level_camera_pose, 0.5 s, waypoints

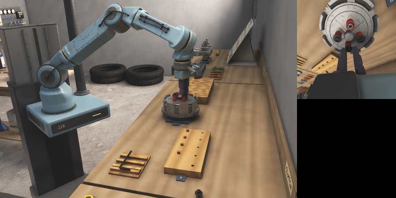R 113 345 986, 0 100 0, 75 0 66, 14. Base. Camera 460, -2 35 94, 100 5 0
R528586496500600500575500566014 B500500500

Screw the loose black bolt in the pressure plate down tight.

R530586496500600500485500599014
